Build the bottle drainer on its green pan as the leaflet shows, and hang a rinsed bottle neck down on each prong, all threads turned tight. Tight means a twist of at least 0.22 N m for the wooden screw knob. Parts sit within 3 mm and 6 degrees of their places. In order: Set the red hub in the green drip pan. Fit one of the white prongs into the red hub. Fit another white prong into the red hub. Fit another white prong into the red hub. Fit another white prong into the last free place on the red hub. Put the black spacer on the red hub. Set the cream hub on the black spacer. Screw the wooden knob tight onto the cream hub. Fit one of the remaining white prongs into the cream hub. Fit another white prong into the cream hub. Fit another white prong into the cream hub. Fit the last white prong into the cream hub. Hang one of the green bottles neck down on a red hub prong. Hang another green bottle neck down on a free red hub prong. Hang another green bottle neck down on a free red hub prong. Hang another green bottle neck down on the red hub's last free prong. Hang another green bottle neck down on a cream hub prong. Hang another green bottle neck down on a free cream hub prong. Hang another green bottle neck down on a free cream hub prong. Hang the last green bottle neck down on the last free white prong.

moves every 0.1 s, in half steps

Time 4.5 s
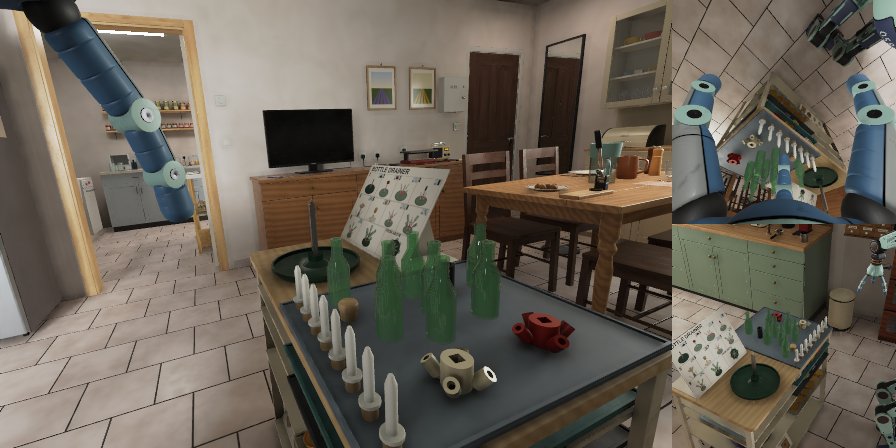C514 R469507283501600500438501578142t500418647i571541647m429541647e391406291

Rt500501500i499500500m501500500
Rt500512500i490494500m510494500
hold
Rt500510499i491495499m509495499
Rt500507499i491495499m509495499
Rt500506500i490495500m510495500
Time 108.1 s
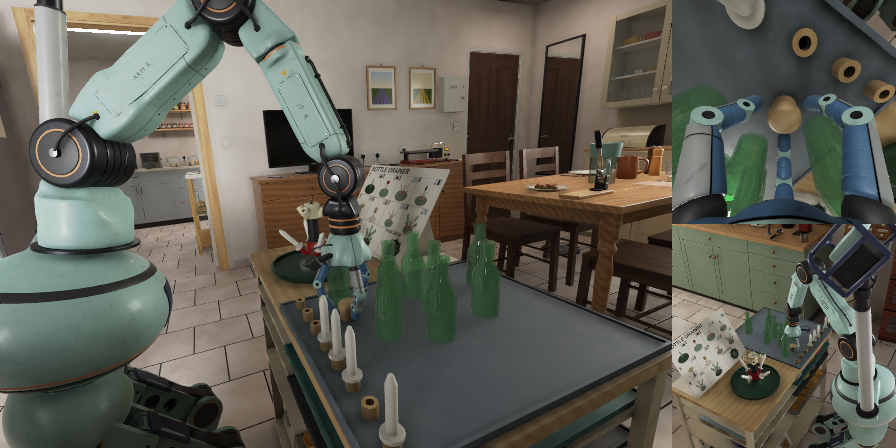C514 R503577399500600500466500594055t500464646i531517646m469518647e459440409

hold
Rt500505500i496498500m505497499
Rt500504500
Rt500504500i496498500m505498500
Rt500504500i496498500m504498500
Rt500504500i496498500m504498500
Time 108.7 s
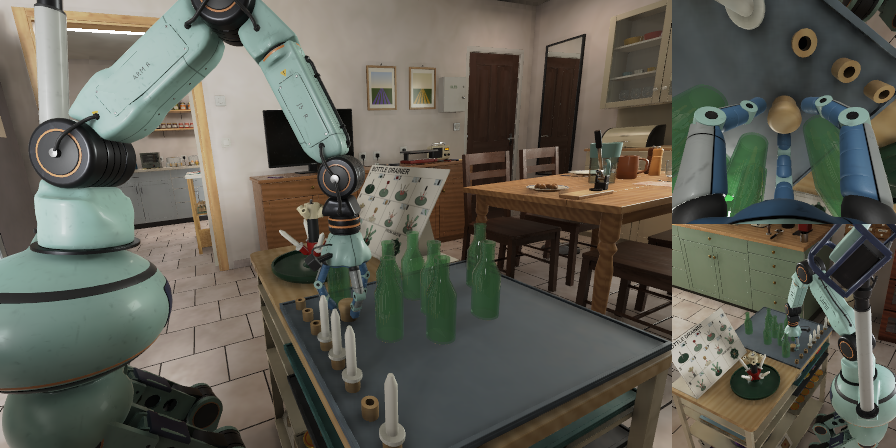C514 R503577399500600500466500594045t500469646i526515646m474515646e459440409

Rt500504500i496498500m504497500
Rt500504500i496498500m504498500
Rt500504500i496498500m504498500
Rt500504500i500501500m499500500
Rt500502499i496498498m504498498
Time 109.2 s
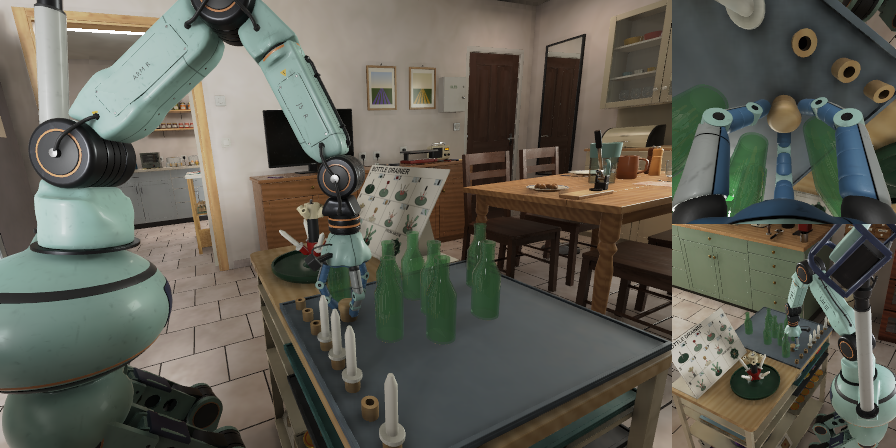C514 R503576399500600500466500594036t500475647i523514647m477513647e459440409

Rt500506498i491494496m510494496
Rt500509496i486491493m515491493
R500494500t500510496i486492494m514492494
R500476500
R500454500i487493495
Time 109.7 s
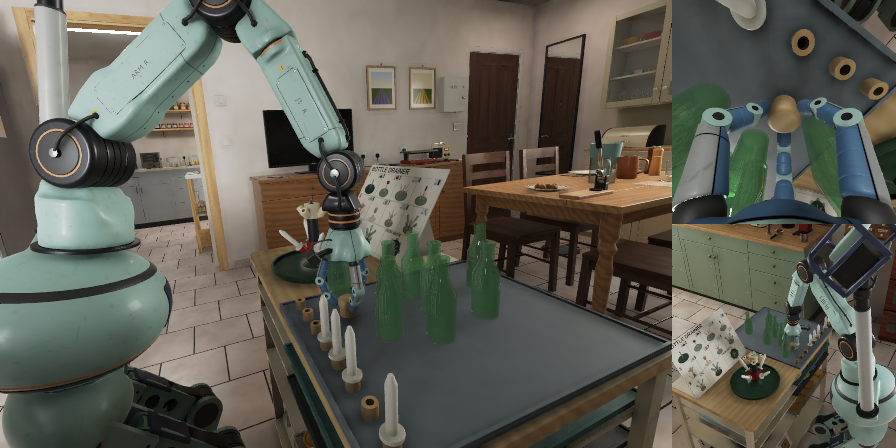C514 R503573399500600500466500594033t500475646i522512646m479512646e458438409

R501434502499496496500
R504420505500490493500
R504408509498484491500
R505398514497480490500
R504394522496478488500
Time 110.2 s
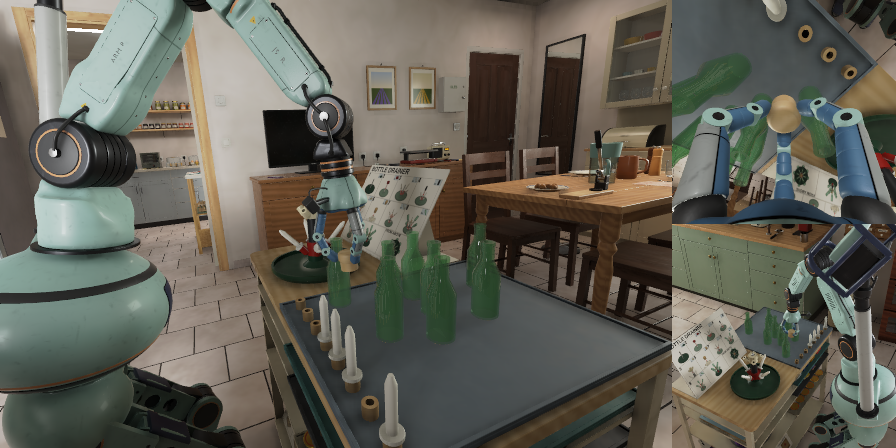C514 R504548402509600499454505589033t500475646i522512646m479512646e443424411

R503398530496474488500
R500408543497468492500
R495420556496466495500
R489438566496464498500
R483456570497464500500
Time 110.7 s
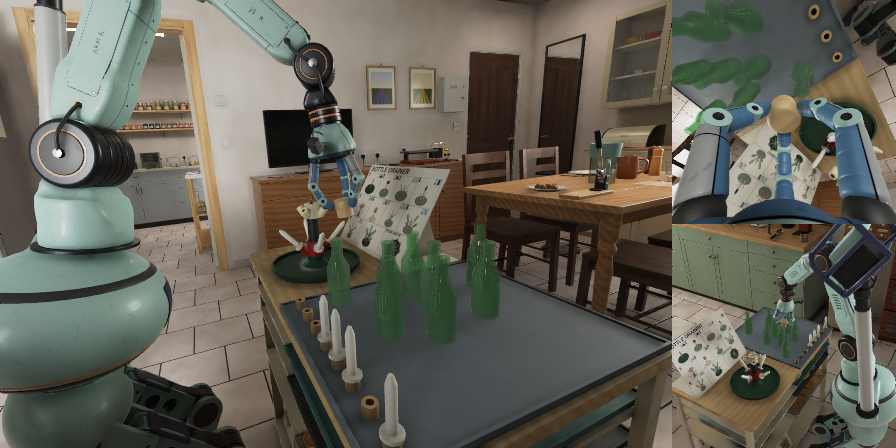C514 R503526416516599499429512570033t500475646i522512646m479512646e424413416

R478468577497462502500
R475478579498462504500
R475484579499464506500
R475490579498464507500
R475492579498462507500
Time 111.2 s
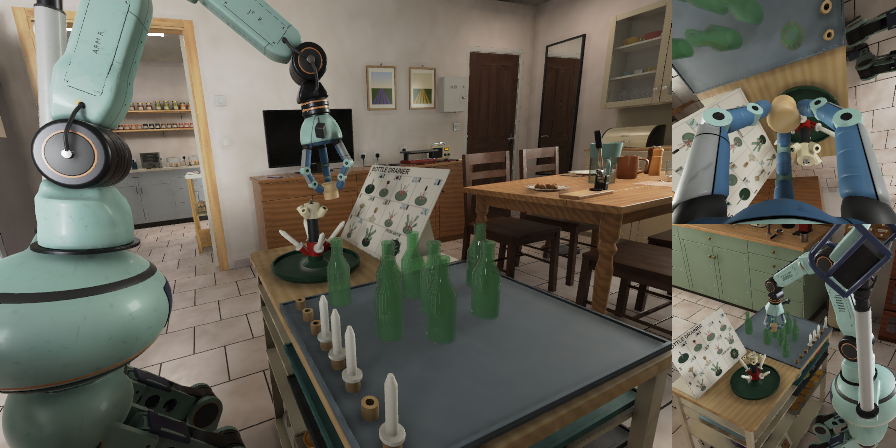C514 R496521439512599500409510540033t500475646i522512646m479512646e418411420

R473494580499462508500
R470498580499464508500
R470500583499464506500
R469500586499464506500
R468502587498464507500
